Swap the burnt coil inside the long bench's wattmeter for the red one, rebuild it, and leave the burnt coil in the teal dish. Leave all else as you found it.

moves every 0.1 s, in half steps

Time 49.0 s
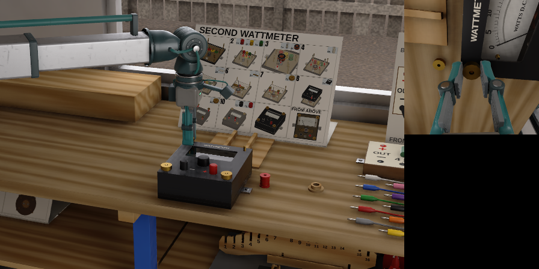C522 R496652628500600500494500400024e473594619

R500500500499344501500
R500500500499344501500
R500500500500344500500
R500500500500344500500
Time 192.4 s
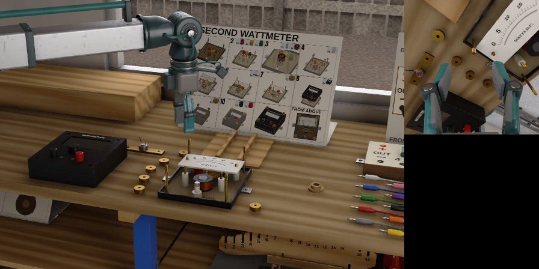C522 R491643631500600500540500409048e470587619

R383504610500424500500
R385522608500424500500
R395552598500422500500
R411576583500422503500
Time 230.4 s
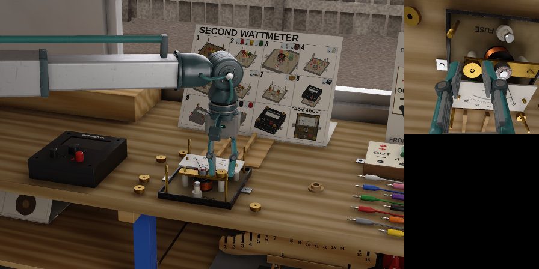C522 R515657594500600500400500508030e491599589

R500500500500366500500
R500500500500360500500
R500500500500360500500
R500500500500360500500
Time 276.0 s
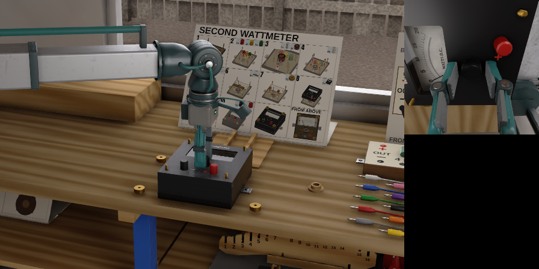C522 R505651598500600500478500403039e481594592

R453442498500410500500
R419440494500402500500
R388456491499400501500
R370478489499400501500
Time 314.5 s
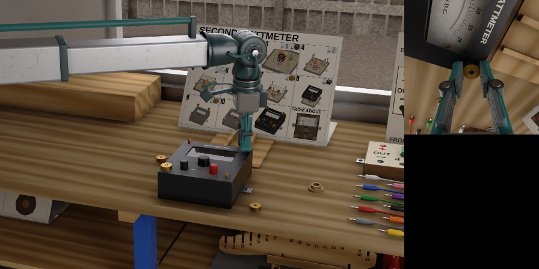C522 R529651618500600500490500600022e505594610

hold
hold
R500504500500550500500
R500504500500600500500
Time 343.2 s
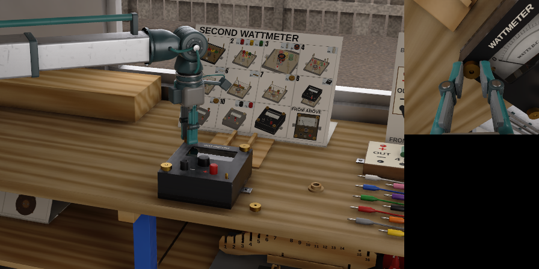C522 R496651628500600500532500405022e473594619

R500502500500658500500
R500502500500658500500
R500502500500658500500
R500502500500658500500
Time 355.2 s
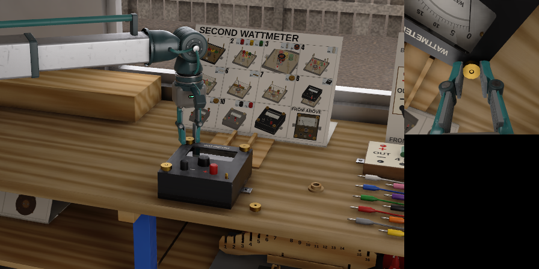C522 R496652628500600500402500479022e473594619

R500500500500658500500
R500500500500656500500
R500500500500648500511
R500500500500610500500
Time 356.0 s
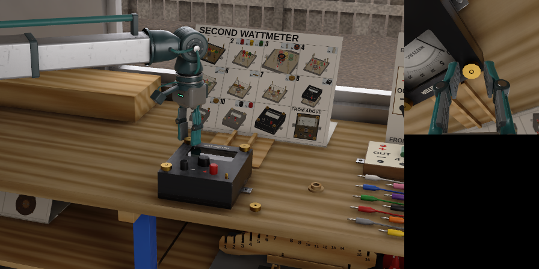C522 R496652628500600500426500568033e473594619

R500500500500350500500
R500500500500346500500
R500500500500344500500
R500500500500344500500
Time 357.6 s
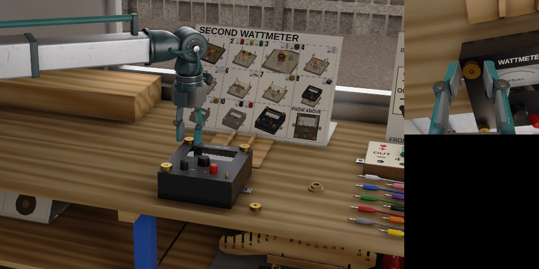C522 R496652628500600500595500468033e473594619

R500500500500344500500
R500500500500344500500
R500500500500344500500
R500500500500344500500
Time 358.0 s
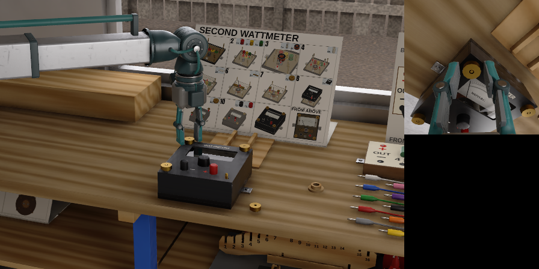C522 R496652628500600500584500554033e474594619

R500500500500352500480
R500500500500394500500
R500500500500442500500
hold
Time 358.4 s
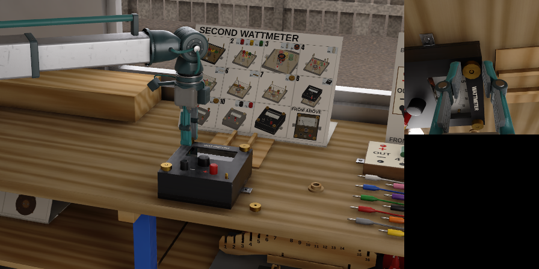C522 R496652628500600500533500595025e474594619

hold
hold
hold
hold
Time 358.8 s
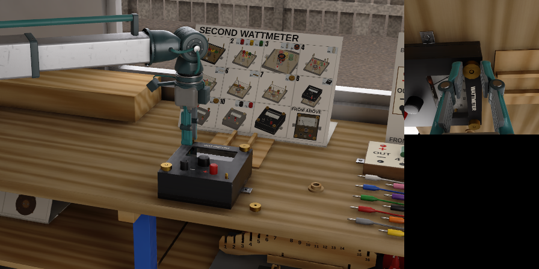C522 R496652628500600500530500595024e474594619

hold
hold
R500500500500548500500
R500500500500596500500
R500500500500634500500
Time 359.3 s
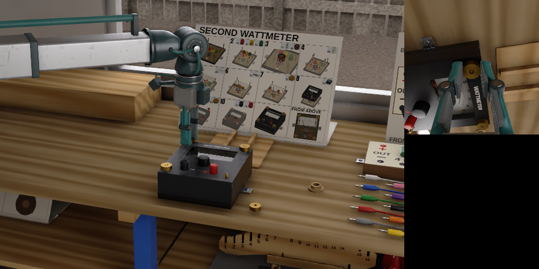C522 R496652628500600500550500587024e474594619

R500500500500646500500
R500500500500650500500
R500500500500652500500
R500500500500652500500
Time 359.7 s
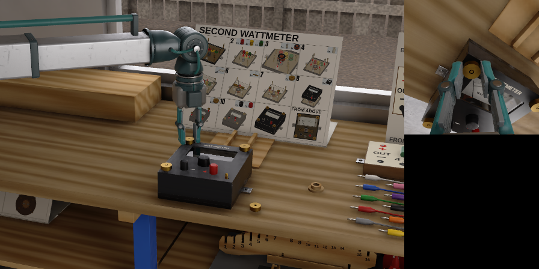C522 R496652628500600500598500520024e474594619

R500500500500650500500
R500500500500650500500
R500500500500650500500
R500498500500652500500
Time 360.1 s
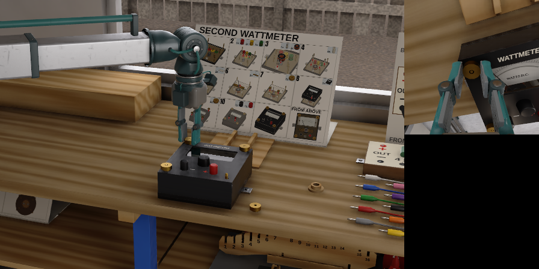C522 R496652628500600500579500439024e473594618

R500498500500652500500
R500498500500652500500
R500498500500650500500
R500498500500650500500
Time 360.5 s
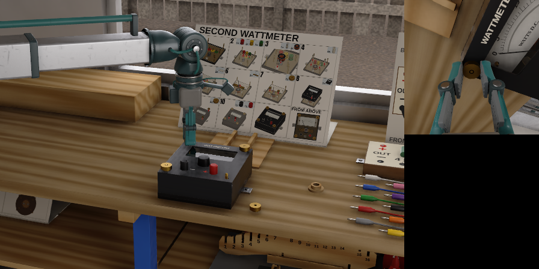C522 R496652628500600500504500400024e473594619

R500498500500652500500
R500498500500652500500
R500498500500652500500
R500498500500652500500
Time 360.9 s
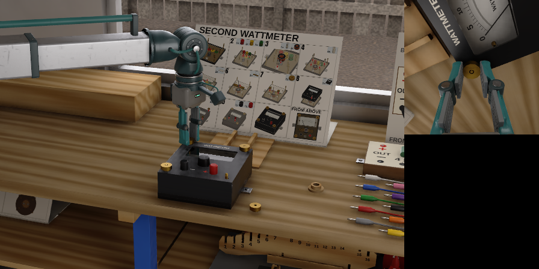C522 R496652628500600500427500432023e473594619

R500500500500652500500
R500500500500654500500
R500500500500646500500
R500500500500606500500
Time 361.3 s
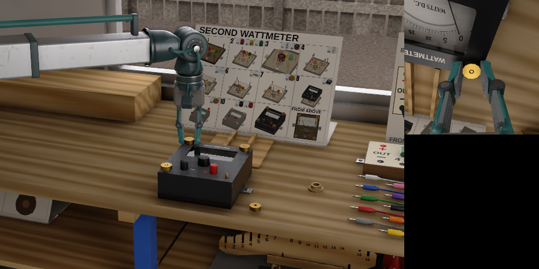C522 R496652628500600500400500510024e474594619

R500500500500560500500
hold
hold
hold
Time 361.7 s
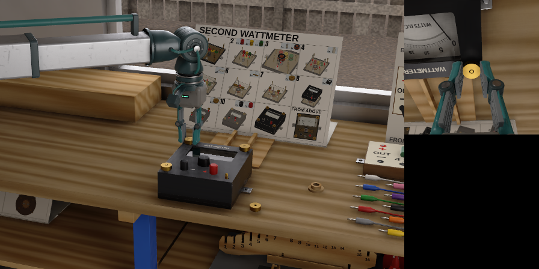C522 R496652628500600500406500534023e474594619

hold
R500500500500502500510
hold
hold
hold
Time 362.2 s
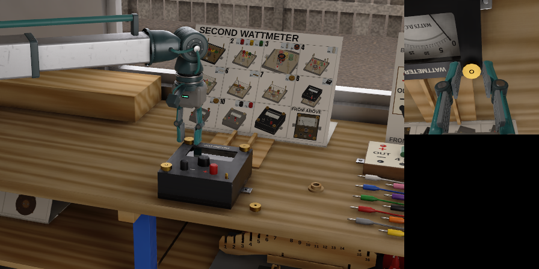C522 R496652628500600500406500534033e474594619

hold
hold
R500492500500482500500
R500478500500448500500
R506462492500418500500
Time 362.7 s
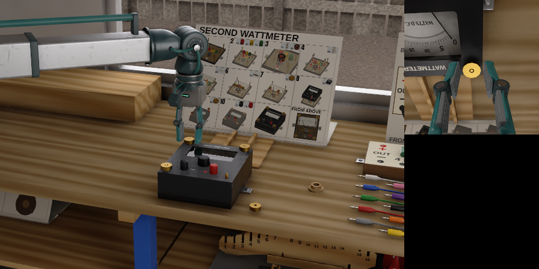C522 R497651628500600500405500530033e474593619

R517448475500400500500
R536448446500394500500
R557460415500390500500
R574478390500390500504
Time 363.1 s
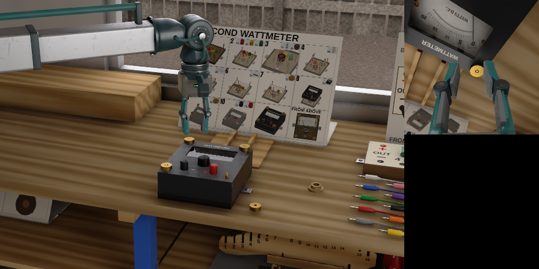C522 R501643621500600500405500468033e478586613

R584492377500390500500
R587504371500390500500
R586514373500390500500
R586526373500390500500
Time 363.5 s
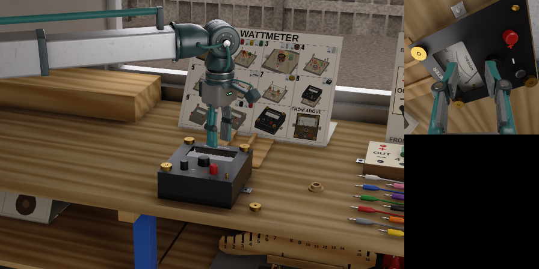C522 R515642600500600500443500418037e491586594

R584538377500390500500
R578556385500390500500
R568578401500392500500
R551590426499392499500
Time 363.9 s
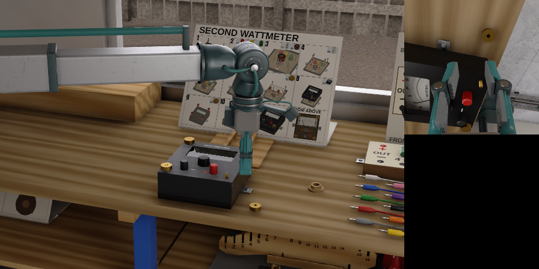C522 R529651581500600501502501400037e504593577

R532588452499390499500
R516568476499408499500
R504538490500442500500
hold
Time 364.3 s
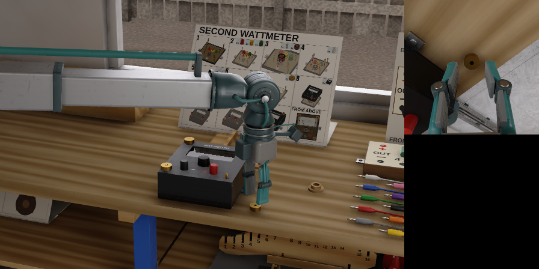C522 R533663575500600500553500415037e509604571

hold
R500500500
hold
R501502501
R501512501
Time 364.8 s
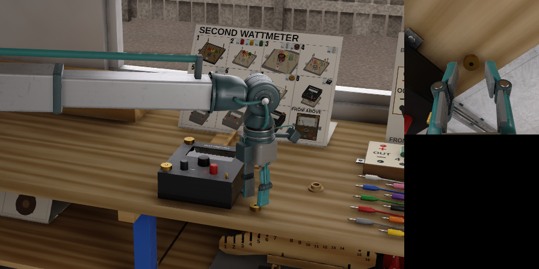C522 R533663575500600500555500417037e509605571

R500522500
R500528500
R500526500
hold
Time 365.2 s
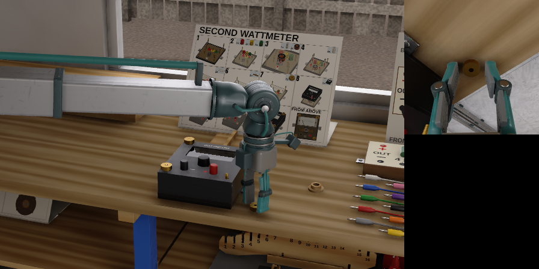C522 R533668575500600500555500417037e509608571

hold
hold
R500502500499500499476
hold
hold
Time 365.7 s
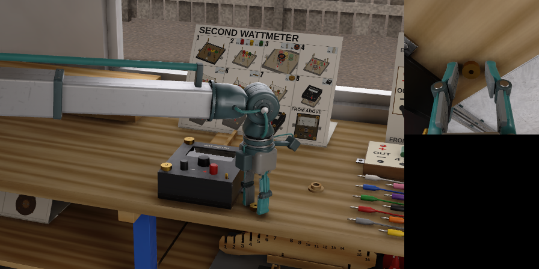C522 R533668575500600500555500417037e508609572

hold
hold
hold
hold
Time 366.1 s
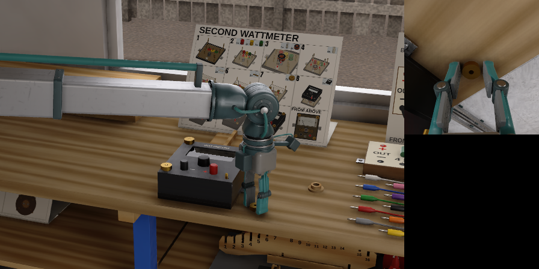C522 R533668575500600500555500417026e508609572

hold
hold
hold
hold
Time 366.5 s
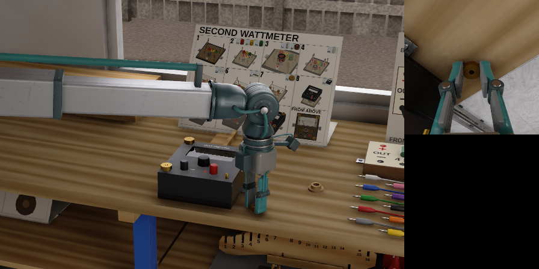C522 R533668575500600500555500417022e508609572

hold
R500488500500460500500
R499474501500420500500
R499456501500388500500
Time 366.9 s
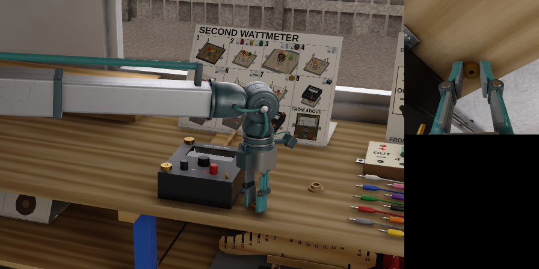C522 R533667575500600500569500428022e508608572

R496444501500378500500
R493430501500376500500
R487422504500376500500
R477416508500376500500
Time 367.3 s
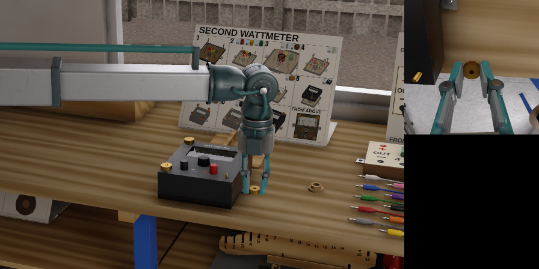C522 R532656575501600500599500490022e507599572

R469416511500376500500
R453428515499374501500
R443444519500374500500
R437470521500374500500
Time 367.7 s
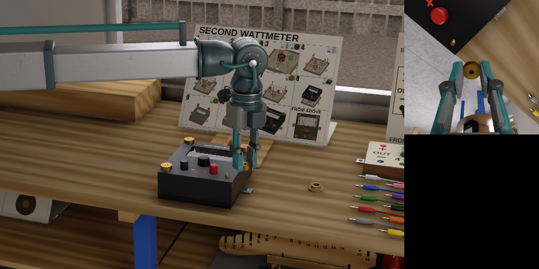C522 R527645577500600500587500550022e501587574

R443494519500376500500
R460516513500376500500
R477528508500382500500
R491528506500414500500
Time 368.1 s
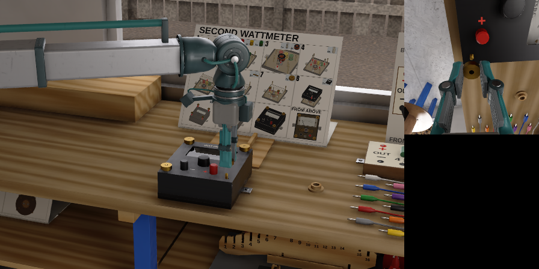C522 R518644580500600500533500595022e493588576

R497524503
hold
hold
hold
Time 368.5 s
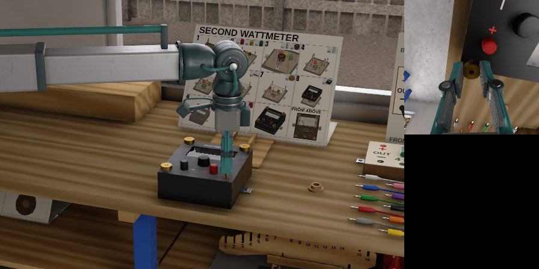C522 R517648580500600500504500600022e493591576

hold
R501504499
R501508499
R500512497
R499512499
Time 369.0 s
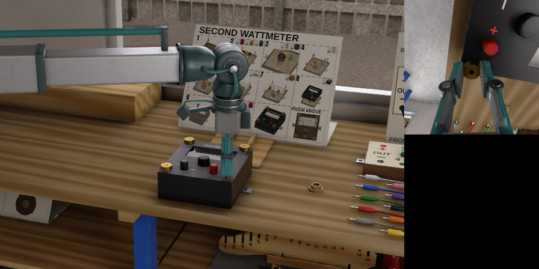C522 R517649580500600500504500600022e493592576

R500516500
R500518500
hold
R500508500
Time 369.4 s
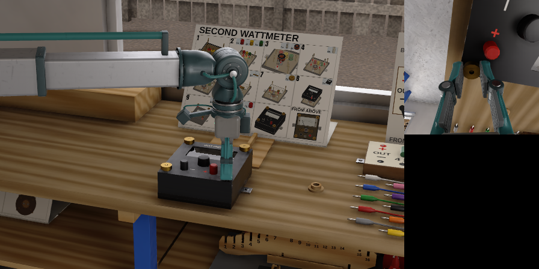C522 R517651580500600500504500600022e493594576

hold
hold
R500504500500548500500
R500504500500598500500
R500504500500640500500
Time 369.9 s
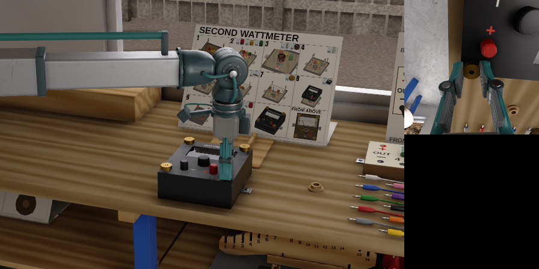C522 R517651580500600500525500597022e493594576

R500504500500652500500
R501504499500656500500
R501504499500658500500
R501504499500658500500
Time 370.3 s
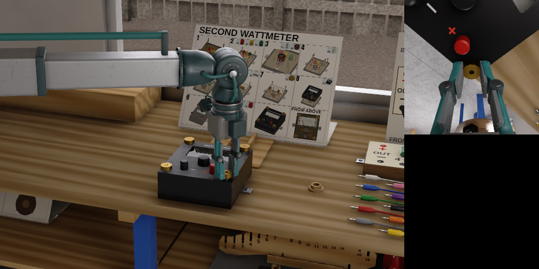C522 R517651580500600500585500553022e493594576

R500504500500658500500
R500504500500658500500
R500504500500658500500
R499502499500658500500
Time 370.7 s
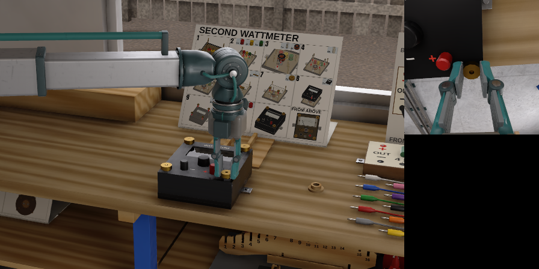C522 R517651580500600500590500456022e493594576

R499502499500658500500
R499502499500658500500
R499502499500658500500
R499502499500656500500
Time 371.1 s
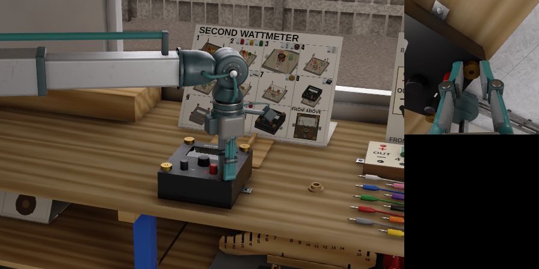C522 R517651580500600500521500402022e493594576

R499502499500656500500
R499502499500656500500
R500502500500658500500
R500502500501658499500
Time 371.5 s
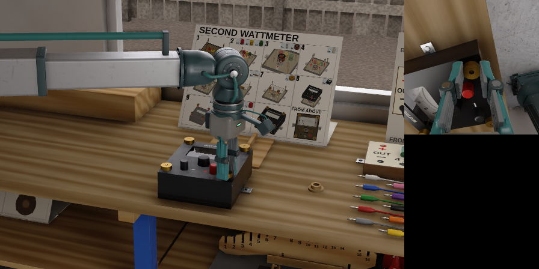C522 R517651580500600500437500422022e493594576

R500502500501658499500
R500502500500656500500
R500502500500656500500
R500502500500656500500
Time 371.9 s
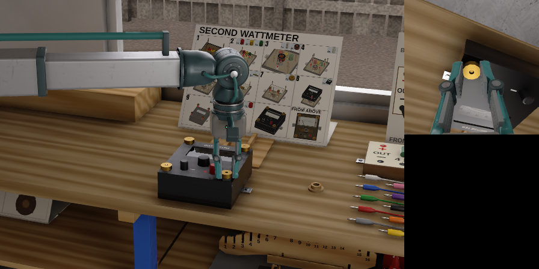C522 R517651580500600500400500501022e493594576

R500502500500656500500
R500502500500656500500
R500502500500650500510
R500502500500612500507
